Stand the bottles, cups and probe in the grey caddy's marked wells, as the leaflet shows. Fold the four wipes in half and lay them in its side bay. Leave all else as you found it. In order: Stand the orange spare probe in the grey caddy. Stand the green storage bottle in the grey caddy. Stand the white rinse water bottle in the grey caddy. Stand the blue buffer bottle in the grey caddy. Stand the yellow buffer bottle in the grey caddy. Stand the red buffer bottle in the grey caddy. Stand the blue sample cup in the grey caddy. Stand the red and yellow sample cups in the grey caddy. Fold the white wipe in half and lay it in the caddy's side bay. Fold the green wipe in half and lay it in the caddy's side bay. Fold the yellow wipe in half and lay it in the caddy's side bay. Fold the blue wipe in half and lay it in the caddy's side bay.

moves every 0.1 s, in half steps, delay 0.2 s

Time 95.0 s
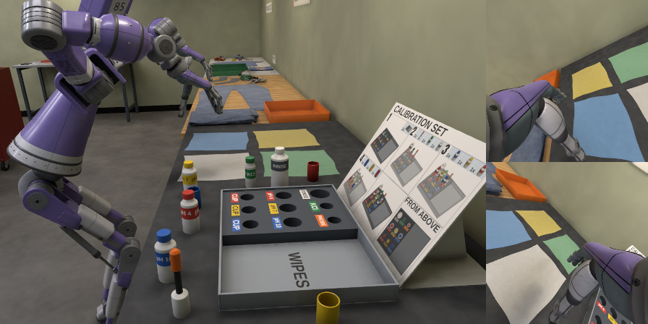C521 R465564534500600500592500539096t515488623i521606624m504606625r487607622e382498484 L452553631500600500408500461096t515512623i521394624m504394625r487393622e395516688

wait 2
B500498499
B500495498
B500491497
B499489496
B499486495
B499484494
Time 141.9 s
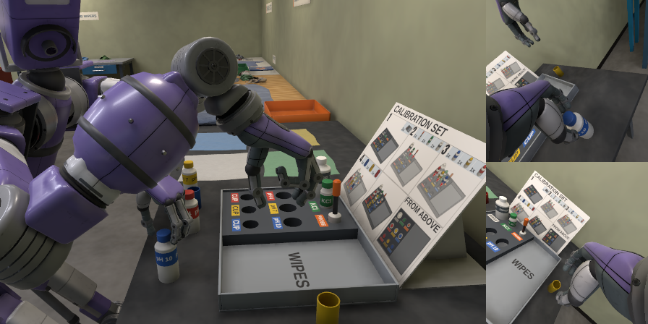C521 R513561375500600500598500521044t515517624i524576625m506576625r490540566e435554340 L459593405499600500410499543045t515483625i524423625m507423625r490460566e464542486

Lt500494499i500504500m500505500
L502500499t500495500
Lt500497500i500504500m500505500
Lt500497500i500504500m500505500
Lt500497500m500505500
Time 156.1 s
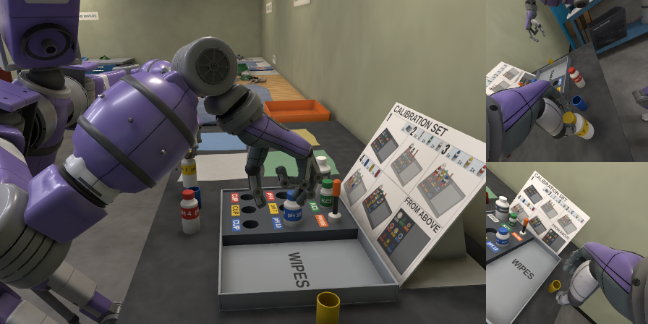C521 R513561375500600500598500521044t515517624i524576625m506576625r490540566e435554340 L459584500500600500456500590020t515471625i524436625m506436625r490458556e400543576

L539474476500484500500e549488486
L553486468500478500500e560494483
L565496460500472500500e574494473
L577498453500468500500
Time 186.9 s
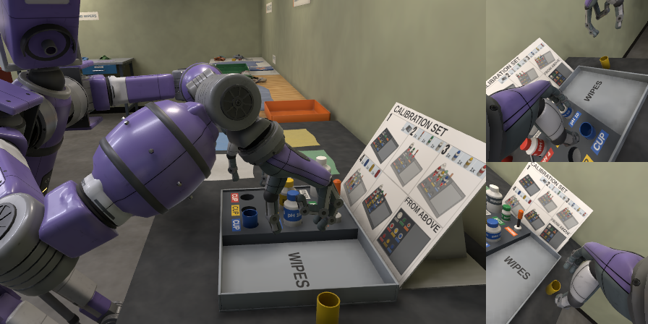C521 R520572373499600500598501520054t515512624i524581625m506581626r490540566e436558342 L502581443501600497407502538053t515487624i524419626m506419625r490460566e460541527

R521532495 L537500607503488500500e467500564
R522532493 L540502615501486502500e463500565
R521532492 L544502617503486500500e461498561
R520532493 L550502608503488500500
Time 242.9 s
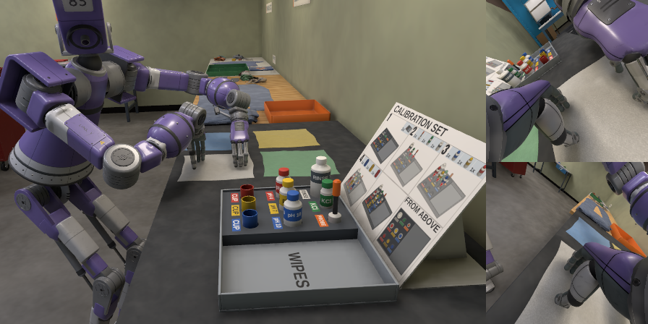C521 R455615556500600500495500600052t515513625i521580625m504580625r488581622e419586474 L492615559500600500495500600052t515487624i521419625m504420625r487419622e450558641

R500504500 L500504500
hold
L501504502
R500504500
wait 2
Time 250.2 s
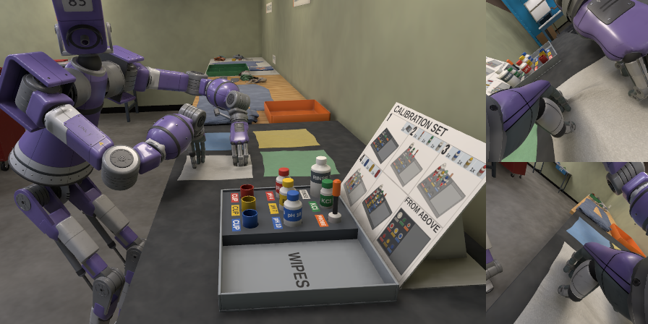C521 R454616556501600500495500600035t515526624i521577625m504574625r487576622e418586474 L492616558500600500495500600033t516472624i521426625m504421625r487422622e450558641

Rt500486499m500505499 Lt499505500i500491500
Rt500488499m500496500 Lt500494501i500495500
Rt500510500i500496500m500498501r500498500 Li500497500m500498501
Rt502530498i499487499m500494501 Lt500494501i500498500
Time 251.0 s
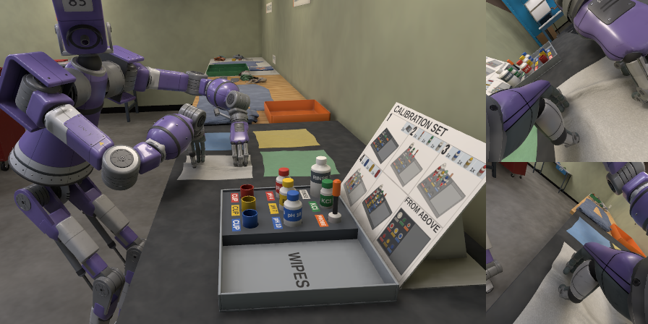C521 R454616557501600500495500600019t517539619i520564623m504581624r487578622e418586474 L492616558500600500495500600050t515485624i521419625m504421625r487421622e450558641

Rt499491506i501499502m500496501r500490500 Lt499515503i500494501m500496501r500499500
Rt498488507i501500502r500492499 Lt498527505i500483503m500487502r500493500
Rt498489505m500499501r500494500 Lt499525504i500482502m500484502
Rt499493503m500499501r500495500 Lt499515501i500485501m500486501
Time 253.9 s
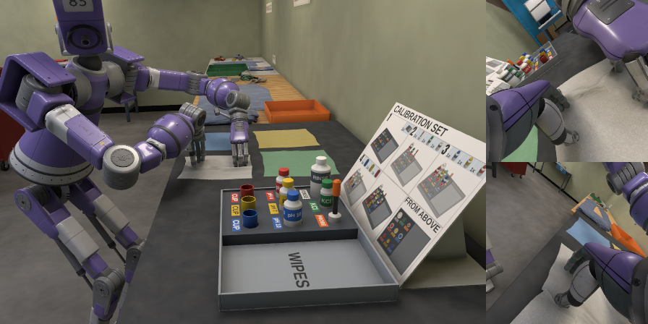C521 R455615556500600500495500600051t516514624i521580625m504580626r487581622e419586474 L492615559500600500495500600052t515485624i521420625m504418626r487420622e450558641

R500480500 L500480500e504486499
R501490502m500501500
L502496499
hold
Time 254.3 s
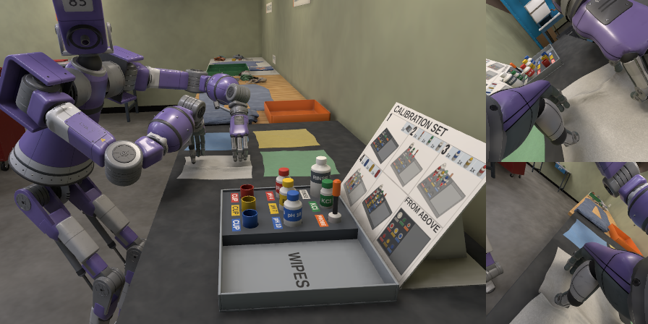C521 R455609556500600499496501600051t515514625i521580625m504580625r487581622e421583474 L492609559500600500496500600052t515486624i521420625m504419625r487420622e450556641

hold
R498498501t500496500i500504500m500505500r500504500 L500500497t500505500i500496500m500496500r500495500
Rt500490500i500510500m500510500r500510500 L499500496t500510500i500490500m500490500r500489500
R498500501t500485500i500515500m500515500r500515500 L500498493t500515500i500485500m500485500r500485500
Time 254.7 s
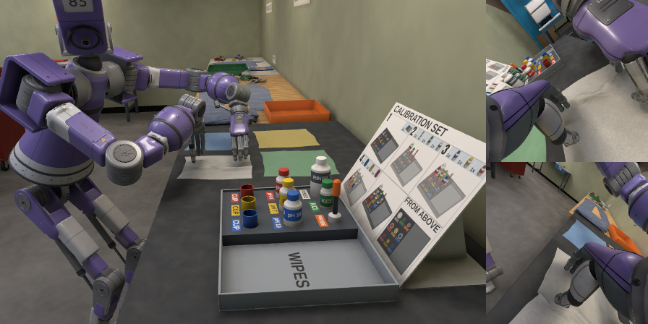C521 R455609556500600499496501600051t515514625i521580625m504580625r487581622e421583474 L493609558500600500496500600052t515487624i521419625m504419625r487420622e450555641

R498504501t500482499i500517500m500517500r500517500 L500498493t500517500i500483500m500483500r501483500
R498506501t500483498i500513499m500517500r500516500 L500498493t500517499i500485499m500484500r501486500
R500508500i500509499 L501500494
R500508500i500505499 L500500493i500496499r500494500
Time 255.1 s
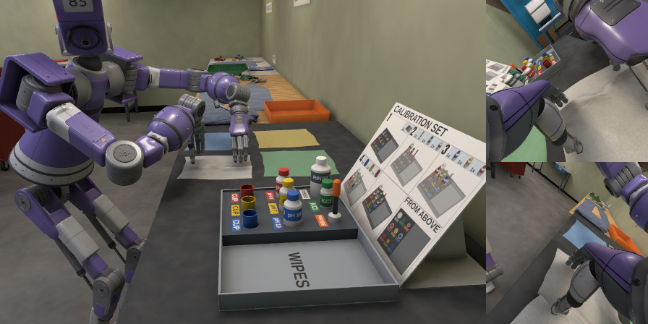C521 R454609557500600499496501600088t515496625i521599626m504598625r487599622e421583474 L492608557500600500496500600089t515505625i521400625m504401626r487401622e451555640

R499508498 L500500493
R500508500 L500500493
R500508500 L501502494
R500508500 L501506494
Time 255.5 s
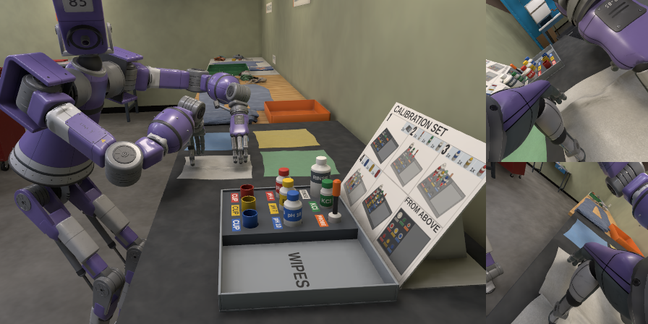C521 R454610557500600499496501600096t515488623i521605624m504606625r487606622e420584474 L492608556500600500496500600096t515512623i521394624m504394625r488393622e452555640

R500508500 L499508496
R500508500 L500510497
R500508500 L500512500
R500508500 L500512500
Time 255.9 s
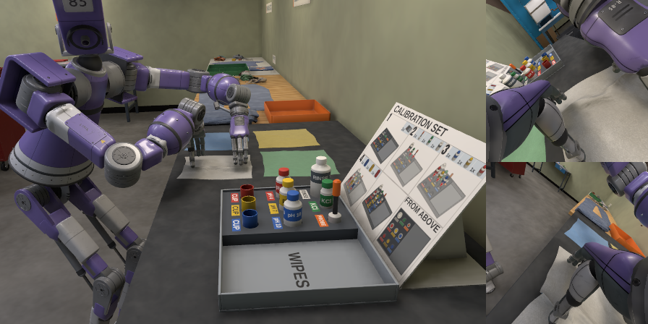C521 R454612557500600499496501600096t515488623i521604625m504606625r487606622e420585474 L493609555500600500496500600096t515512623i521394624m504394625r488393622e452556639

R500508500 L500512500
R500508500 L500512500
R502506499 L500512500
R500506500 L500512500
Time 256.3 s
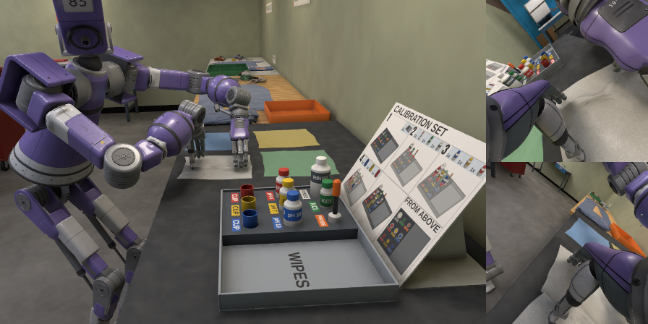C521 R454614557500600499496501600096t515488623i521604625m504606625r487606622e419585474 L493612555500600500496500600096t515512623i521394624m504394625r488393622e452557638

R500506500 L500510500
R500508500 L500510500
R500506500 L500508500
R500506500 L500510500
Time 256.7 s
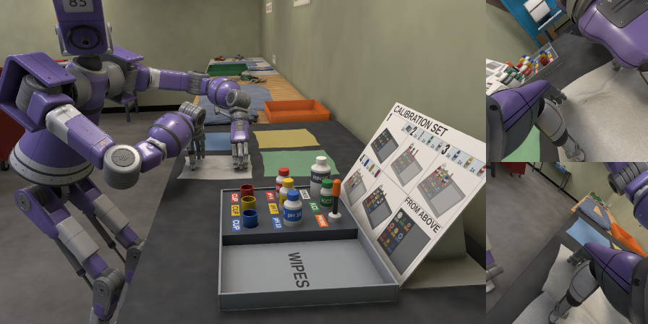C521 R454615557500600499496501600096t515488623i521604625m504606625r487606622e419586474 L493614555500600500496500600096t515512623i521394624m504394625r488393622e452558638

R500506500 L500508500
R500506500 L498508501
L500506500
R500506500500498500500
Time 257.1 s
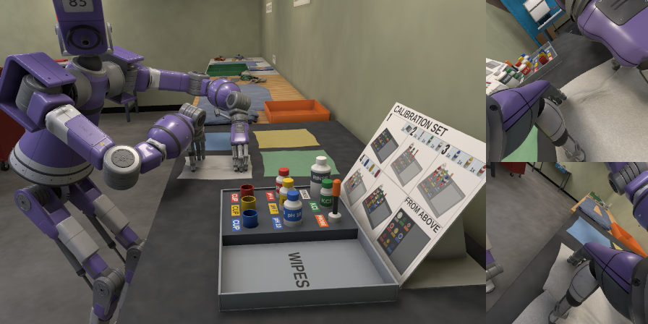C521 R454616557500600499496501600096t515488623i521604625m504606625r487606622e419586474 L493616555500600500496500600096t515512623i521394624m504394625r488393622e452559638

L500506500
Lm500499500
hold
R499504498498500501500
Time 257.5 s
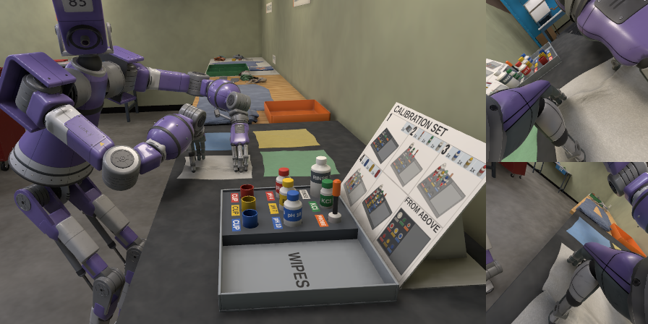C521 R454616557500600500495500600096t515488623i521604625m504606625r487606622e418587474 L493616555500600500496500600096t515512623i521394624m504394625r488393622e452559638

hold
Rm501501501
hold
hold
Lm500498500
hold
Lm500498501
Rm501501500
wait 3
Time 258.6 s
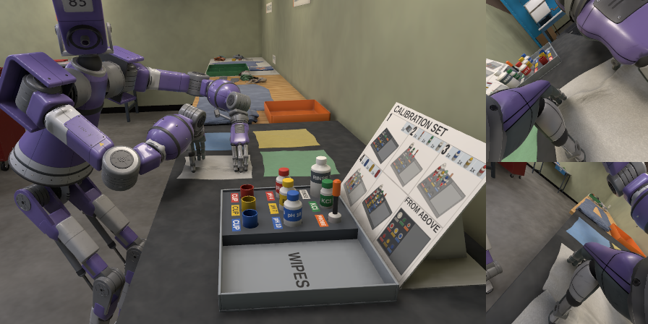C521 R454616557500600501496499600096t515488623i521604625m504607625r487606622e418587474 L493616555500600499496501600096t515512623i521394624m504394625r488393622e452559638

hold
hold
Rm502501499 Lm500497499
hold
hold
R498504501
Rm501500501
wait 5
Rt500505501i500499500m501499500 Lt500496501i500501500m500500501r500502500
Rt500511501i500493500m500493500r500494500 Lt500488501i500506501m500507500r500507500
Rt500516501i500489500m500488500r500489500 Lt500483501i500512501m500512500r500512500
Rt500514501i500490500m500487501r500489499 Lt500485501i500515501m500512500r500511500
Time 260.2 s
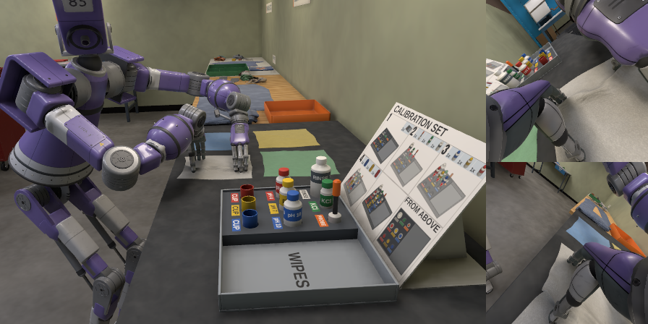C521 R454616557500600501496499600096t515490624i521602625m504606625r487606622e418587474 L493616555500600499496501600096t515510623i521395624m504394625r488394622e452559638

Rt500512500i500489500m500486501r500490499 Lt500493500i500513500m500513500r500511500
Rt500507500i500494500m500487500r500489500 Lt500493501i500505500m500513501r500511500
Rt500506500i500496500m500500501r500494500 Lt500494500i500505500m500512501r500504500
Rt500506500m500499500r500496500 Li500502500m500502500r500503500
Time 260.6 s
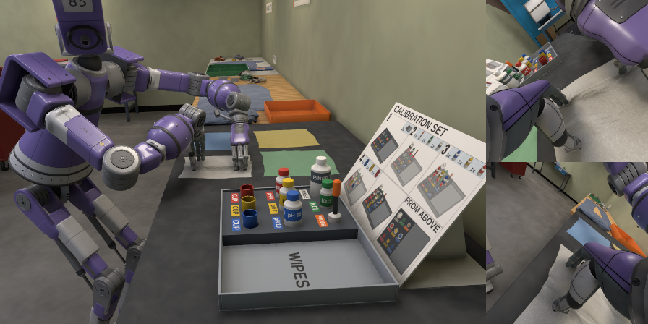C521 R454616557500600501495499600073t515504624i521589626m504597625r487592621e418587474 L493616554500600500496500600074t515497624i521410625m504405625r488409622e452559638

Rt501523498i500489500m500495500 Lt501478499i499512500m500505500
Rt503538493i500480498m500488500 Lt503463493i499521498m500511499r500503500
Rt504545488i500476496m500484499r500498500 Lt503457489i499525497m500515499r500504500
Rt503529491i500479496m500484499r500493500 Lt503470490i500521496m500515498r500508500
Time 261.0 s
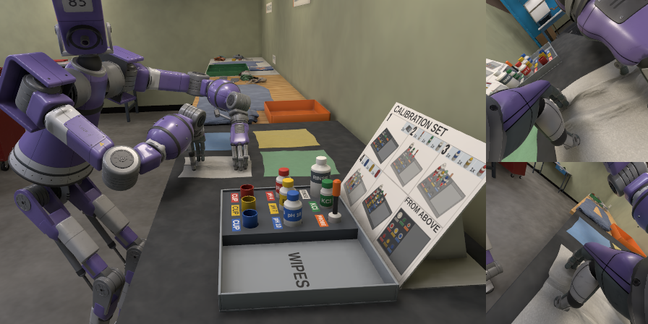C521 R454616557500600500495500600058t515515624i521583626m504593625r487586621e418587474 L493616554500600500496500600059t515487624i521417625m504409625r488413622e452559638

Rt500508498i500490498m500485499r500488500 Lt500492498m500512499r500512500
Rt498492505i500498501r500487500 Lt499508505i500505500m500508500r500514500
Rt498488506i500500501m500494500r500489500 Lt498513506i500500501m500504501r500512500
Rt498488505i500502501r500493500 Lt498512505i500498502r500508499
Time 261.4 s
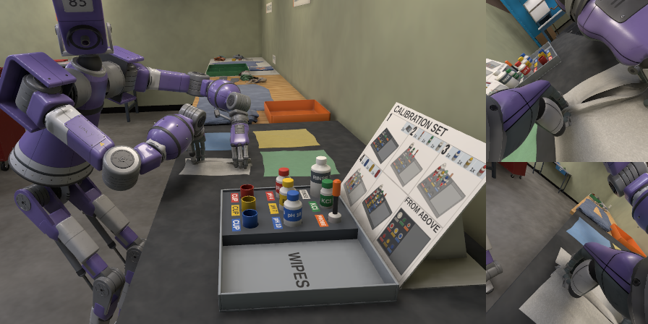C521 R454616557500600501495499600007t518549616i521563623m504579624r487577621e418587474 L493616554500600500496500600005t518452616i521438623m504426623r488424622e452559638

R500504497t499491503i500503501r500496500 Lt498517504i501492502m500503501r500502500
Rt499493502i500503501r500498500 Lt499519503i501485502m500498501r500492500
Rt500495502i500503501m500498501 Lt500521502i501477501m500491501r500488500
Rt500496502 Lt500520501i500473500m500485501r500487500
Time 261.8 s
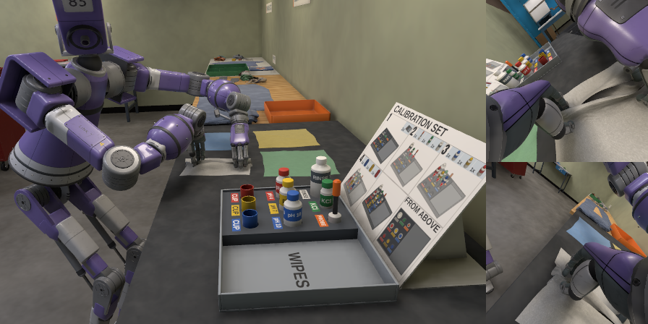C521 R454616557500600500495500600020t515536622i521564624m504577624r487568621e418587474 L493616554500600500496500600023t515470623i521435624m504427625r488433622e452559638

Rt500496501i500503501 Lt500517501i500475499m500484501r500489500
Rr500499500 Lt500514500i500482498m500487500
R502500499500500500500i500501500 L500500500500500500500t500511499i500500499m500490500
L501500502t500509499i500509501
